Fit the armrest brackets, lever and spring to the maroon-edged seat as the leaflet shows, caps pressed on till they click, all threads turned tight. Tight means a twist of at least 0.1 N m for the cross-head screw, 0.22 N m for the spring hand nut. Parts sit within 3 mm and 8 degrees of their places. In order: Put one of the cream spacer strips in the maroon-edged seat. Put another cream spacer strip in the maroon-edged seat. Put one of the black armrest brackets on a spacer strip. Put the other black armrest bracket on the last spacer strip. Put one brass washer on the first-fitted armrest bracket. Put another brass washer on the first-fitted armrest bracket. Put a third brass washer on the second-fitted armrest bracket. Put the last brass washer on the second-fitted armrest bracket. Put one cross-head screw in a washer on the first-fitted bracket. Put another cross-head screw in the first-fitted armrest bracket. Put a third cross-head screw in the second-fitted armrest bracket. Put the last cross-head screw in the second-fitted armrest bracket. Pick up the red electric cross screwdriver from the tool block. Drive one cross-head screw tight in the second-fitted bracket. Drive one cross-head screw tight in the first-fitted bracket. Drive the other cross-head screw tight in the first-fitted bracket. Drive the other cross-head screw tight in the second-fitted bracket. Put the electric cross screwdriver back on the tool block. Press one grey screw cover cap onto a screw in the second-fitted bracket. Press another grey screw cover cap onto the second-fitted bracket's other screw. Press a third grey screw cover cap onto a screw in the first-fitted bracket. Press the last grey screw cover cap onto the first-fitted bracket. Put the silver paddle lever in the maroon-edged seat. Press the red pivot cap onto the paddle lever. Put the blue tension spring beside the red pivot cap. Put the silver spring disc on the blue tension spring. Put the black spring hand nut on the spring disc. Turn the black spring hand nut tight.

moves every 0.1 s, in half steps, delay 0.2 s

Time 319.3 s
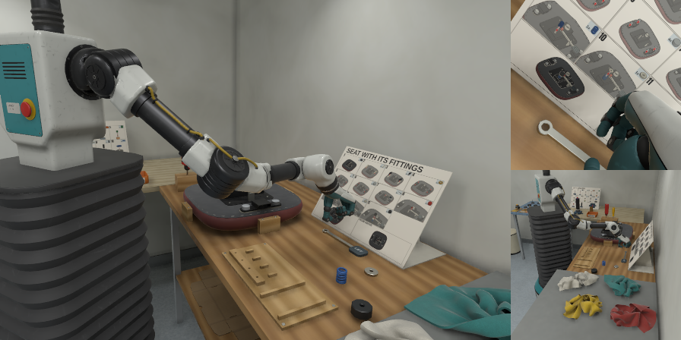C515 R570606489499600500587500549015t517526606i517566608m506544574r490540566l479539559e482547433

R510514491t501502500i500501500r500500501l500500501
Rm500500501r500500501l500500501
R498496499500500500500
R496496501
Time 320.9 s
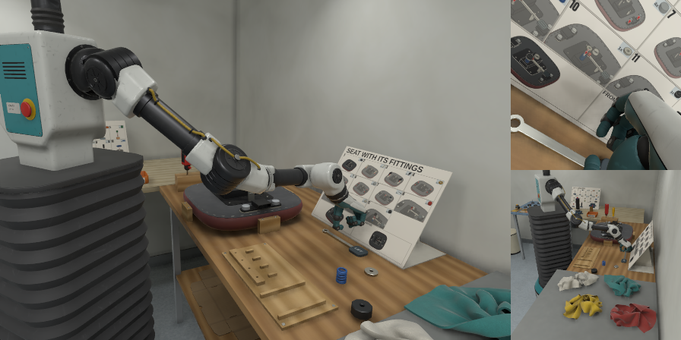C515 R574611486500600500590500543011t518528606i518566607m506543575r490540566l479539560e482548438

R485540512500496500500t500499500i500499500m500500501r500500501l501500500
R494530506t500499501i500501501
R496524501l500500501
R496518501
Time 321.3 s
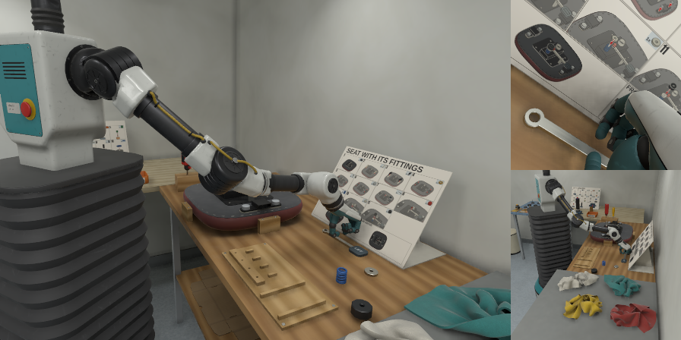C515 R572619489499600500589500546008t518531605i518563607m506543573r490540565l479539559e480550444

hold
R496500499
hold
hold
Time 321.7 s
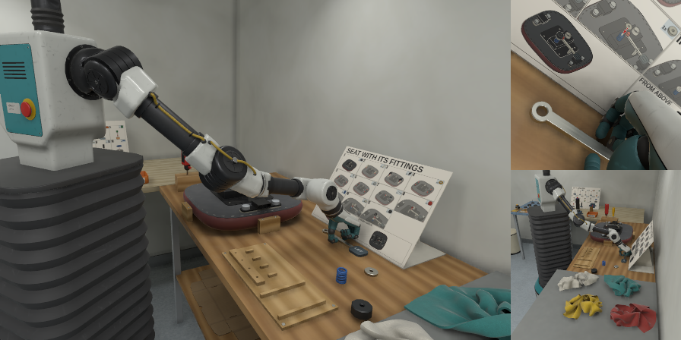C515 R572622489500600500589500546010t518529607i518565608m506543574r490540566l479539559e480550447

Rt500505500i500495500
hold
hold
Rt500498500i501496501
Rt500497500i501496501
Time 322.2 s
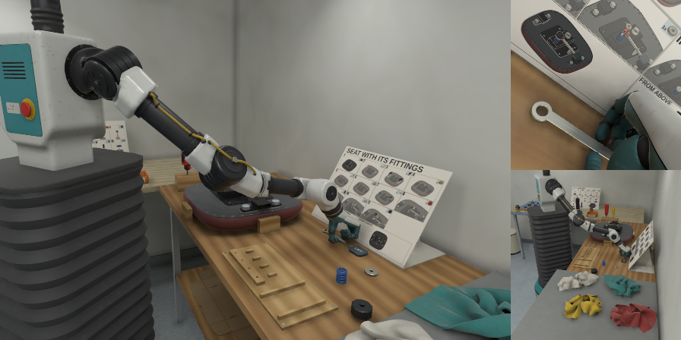C515 R572622489500600500589500546004t518533606i518561607m506543574r490540566l479539559e480550447

Ri501496500
Rt500501499i500499499
Rt500505498i500497498m500500498r500500498l500500499
Rt501507497i501495497m500500497r500500497l500500497
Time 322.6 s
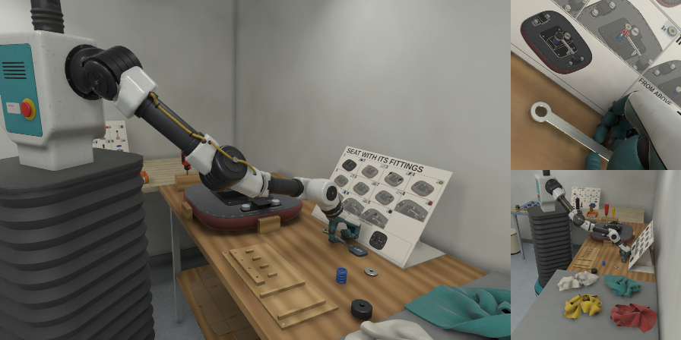C515 R572622489500600500589500546004t518531606i519557607m506543574r490540566l479539559e480550447

Rt501507497m500500497r500500497l501500497
R496494499t501507497i501493497m500500497r500500497
R496482499m500500497r500500497l501501498
R493468502m500500497r500500497l500500498
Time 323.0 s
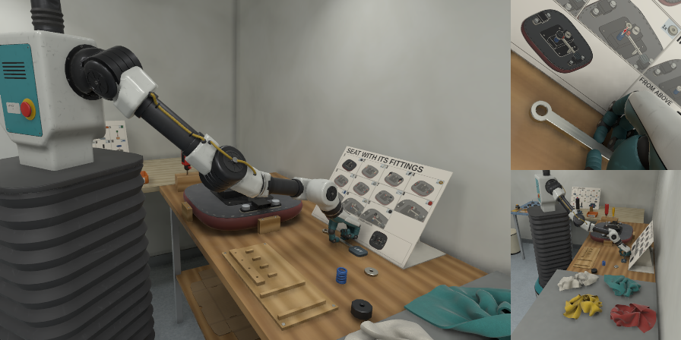C515 R572622489500600500589500546001t518534606i519557607m506544571r490540563l479539556e480550447

R477448515m500500497r500500497l500500498
R455438531m500500497r500501497l500500498
R433434544
R421436554t500506497m500500497r500501498l500501498
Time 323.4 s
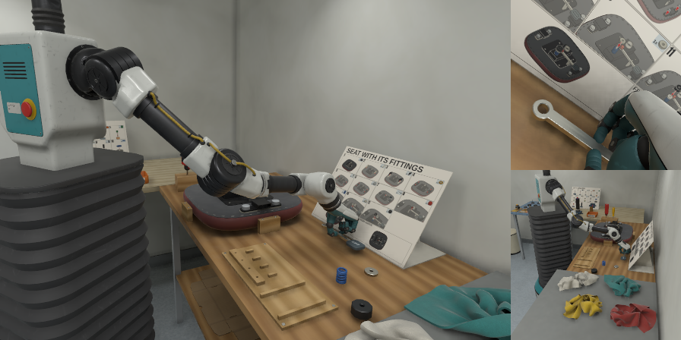C515 R568614492500600500589500546001t518534606i519557608m507544567r490540559l479540554e478552439

R414442561500500500500
R412446562
R409456565m500501499r500501499l500501499
R408464567
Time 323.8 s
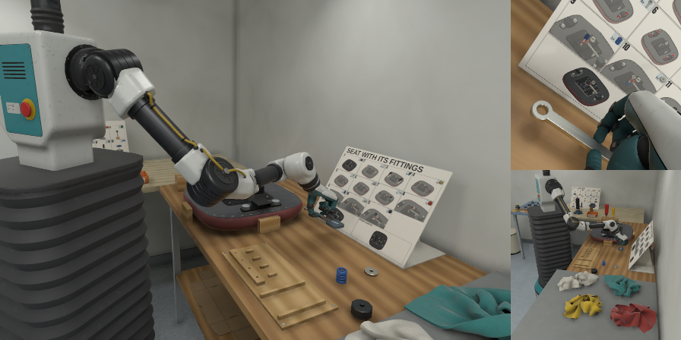C515 R552603504501600500589499546001t518534606i519557608m507544564r490541557l478541552e473556434

R405470570
R405470568i501492496r499501499
R405470570
R405470568
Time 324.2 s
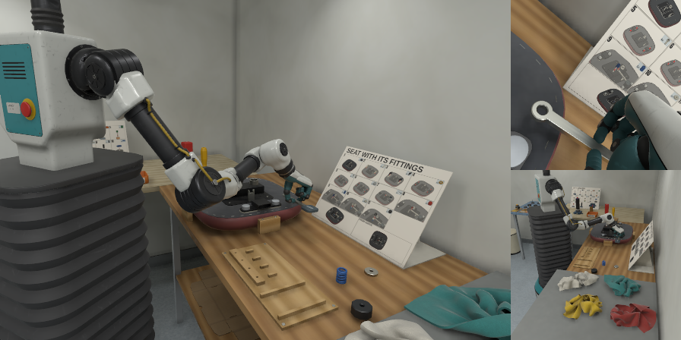C515 R533597517500600500589500545002t518534606i518557608m507545563r490542556l478542551e463564442

R405470568
R409472565
R409470565500502500500
R413474560
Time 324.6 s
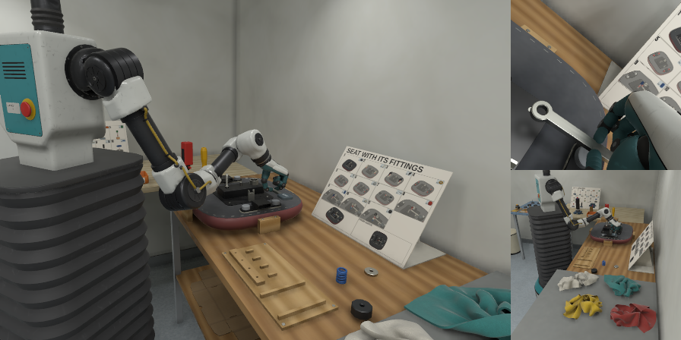C515 R514592531500600500589500545002t518534606i518557608m507545563r490543556l478542551e449569458

R432478548
R455484531
R478492513
hold
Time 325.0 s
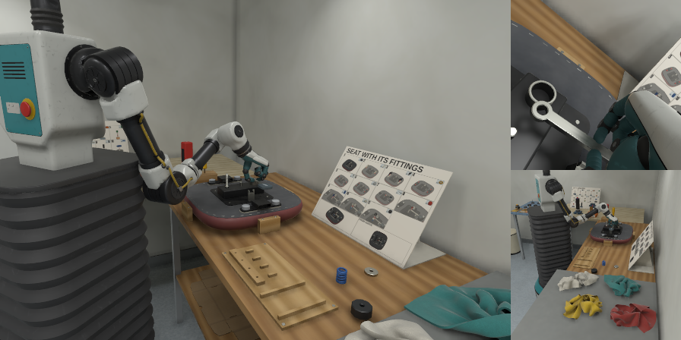C515 R501588541500600500590500545002t518534606i518557608m507545563r490543556l478542551e435570470

hold
hold
hold
R487502495501498498500
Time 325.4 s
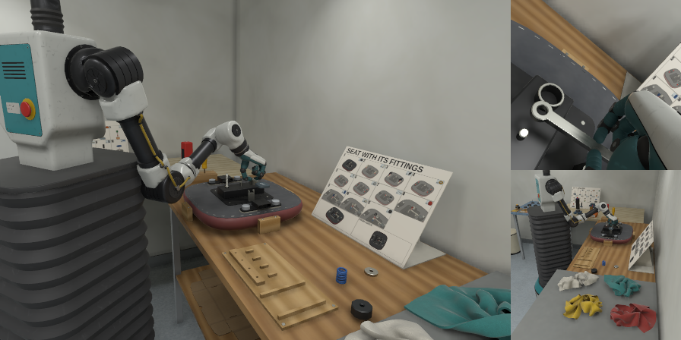C515 R500588542500600500589500545002t518534606i518557608m507545563r490543556l478542551e435569470

R480510491499496497500
R476516489497496497500
R480516491497496497500
R489512496
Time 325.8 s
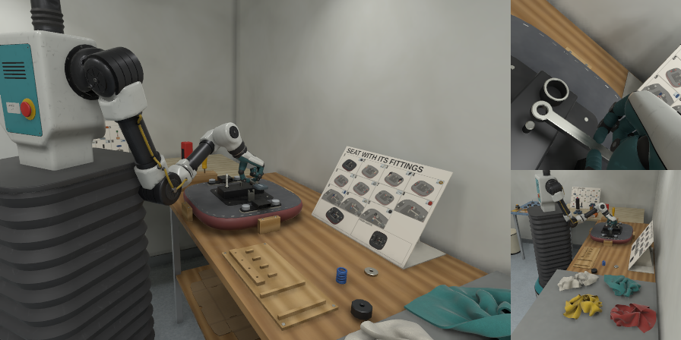C515 R497590541502600499589499546002t518534606i518557608m507545563r490543556l478542551e431571469

R496508499501500498500
R502504501
R500504500
R500504500
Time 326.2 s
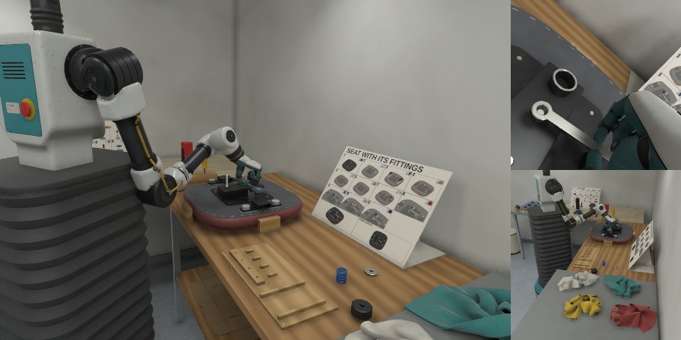C515 R496593540503600499588498547002t518534606i518557608m507545563r490543556l478542551e430571467

R496508499502500501500
R496510499504500501500
R496510499504500501500
R498508499504500501500t500506497i502492494
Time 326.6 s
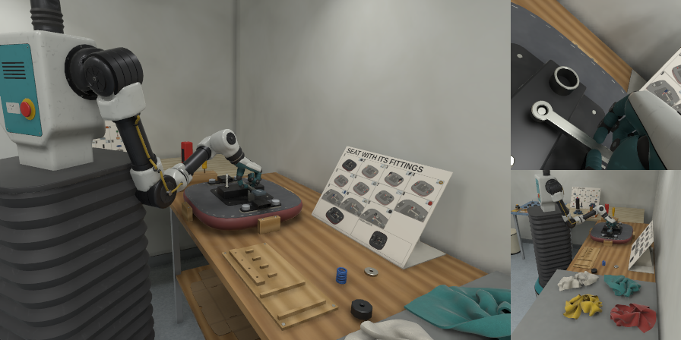C515 R496595540502600500588498547002t518534606i518557608m507545563r490543556l478542551e430572466

R498508499504500501500
R498504499504500501500
hold
hold
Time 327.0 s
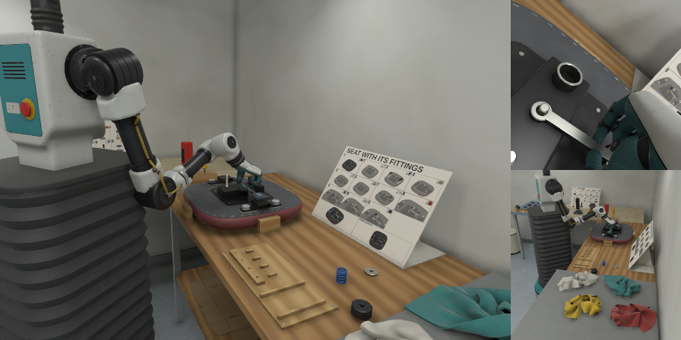C515 R496598540501600502588498547002t518534606i519557607m507545563r490543556l478542551e430572465

hold
Rt500504498i501494496
Rt500501499i500498499
Rt500499500i500501500
Rt500496501i500503500
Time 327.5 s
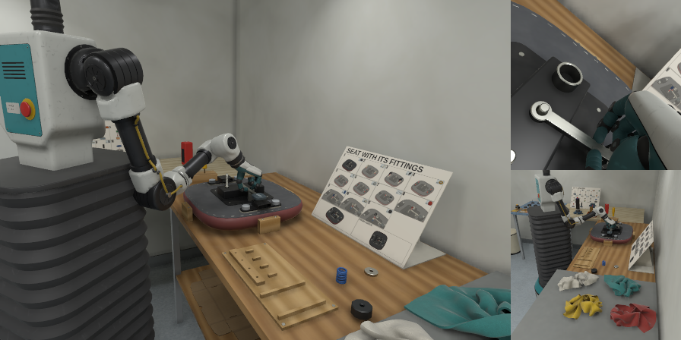C515 R496598540501600503588498547002t518534606i519557607m507545563r490543556l478542551e430572465

Rt500494502i500505500
Rt500492501i499509500m500499505r500500503l501498502
Rt500497499i499506500m500500506r500499504l501498505
Rm500500506r500498507l500499504
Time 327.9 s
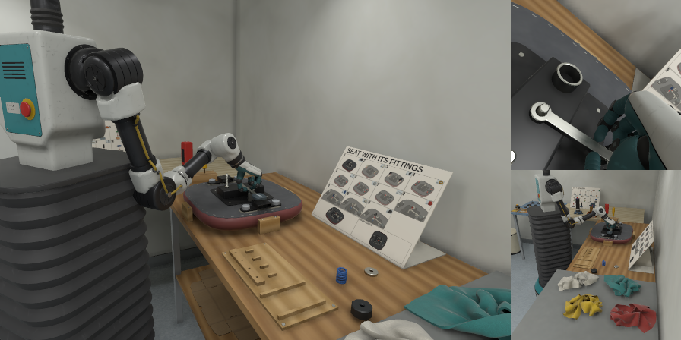C515 R496597540501600503588498547009t518529608i519561608m507545563r490543556l478541551e430572465

R498496499m500500506r500499504l500499503
R498484499m500499505r500501503l500500502
R498468499r500500502
R498460499r500500502l501500502
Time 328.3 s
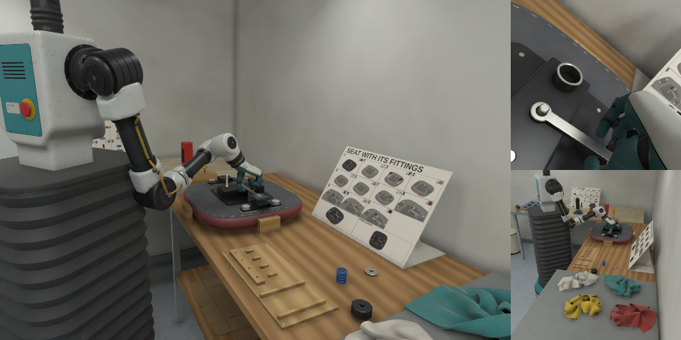C515 R496597540501600503588498547013t518527606i518566608m507544572r490541563l478539556e430572465

R496462499
R496476499r500500501l500500502
Rr500499501
R498496499l500500501
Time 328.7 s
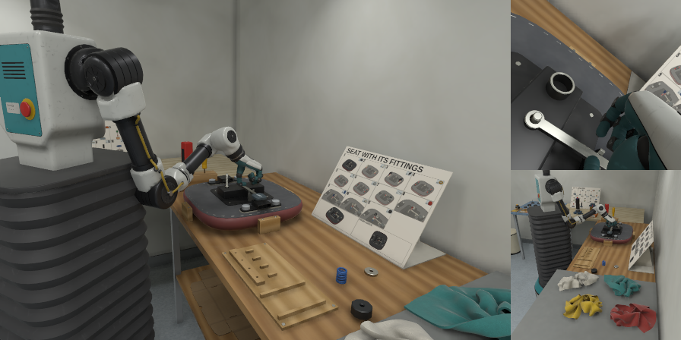C515 R496591540501600503588498547013t518527606i518566608m507543574r490541565l479539558e431572467

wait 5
R498498499
hold
hold
Rt500500501i499502502
Rt500494509i498509511
Rt500480517i497524517
Rt499470516i498531513
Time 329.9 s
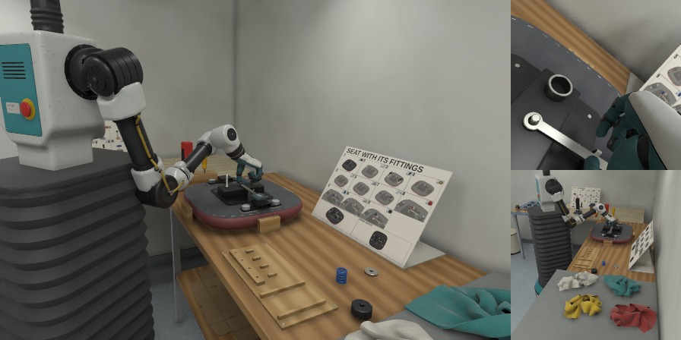C515 R496590540501600503588498547014t518527607i517568610m507543574r490540566l478539559e431572467

Rt500471507i500524504
Rt498481499i501513498
Rt498490498
Ri500503499
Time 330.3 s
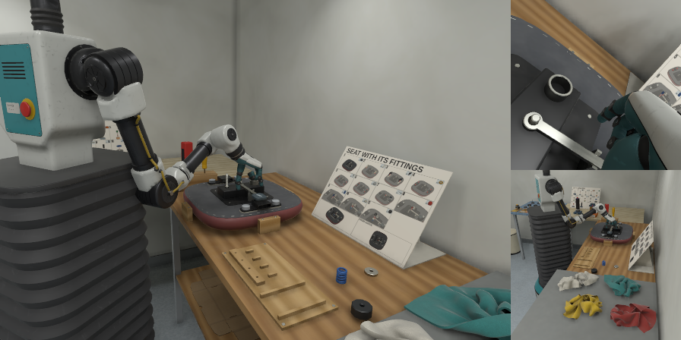C515 R496590540501600503588498547063t517494625i515601625m507543574r490540566l478539559e431572467

hold
hold
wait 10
R496490501500494500500t500516502i500483502
R492484504498488499500t500517502i500482502
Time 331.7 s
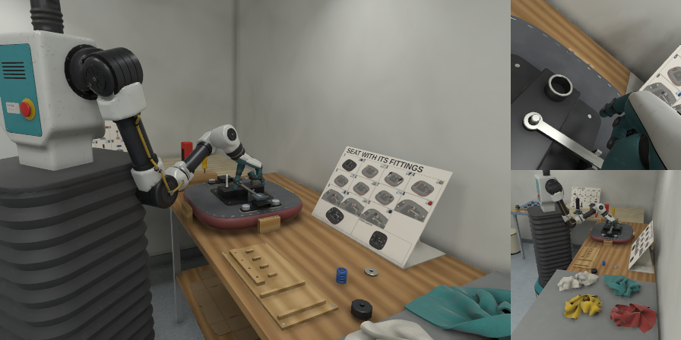C515 R496590540501600503588498547072t515487623i515605624m507543574r490540566l478539559e431572467

R487480508496476499500t500514501i500486501
R481482510496468499500t500510500i500489500
R481484512497464497500t500510500i500489500
R479486512497462497500t500510500i500490500
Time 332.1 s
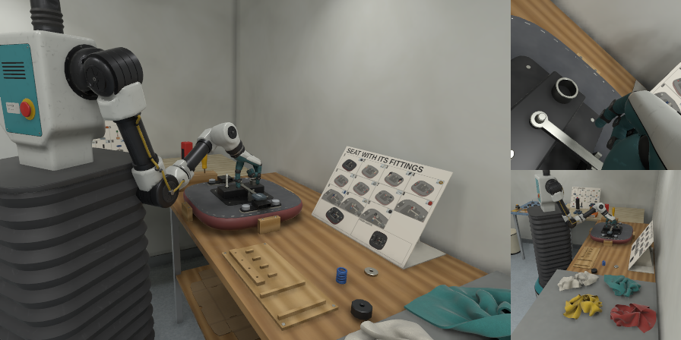C515 R494588542501600501580498560043t515506625i515585626m507543574r490540566l478539559e431571467

R479484512497460497500t500509500i500488500
R479484512497460497500t500508500i500494500
R479484512497460497500t500509500i500495500
R479486512497462497500t500502499i500494499
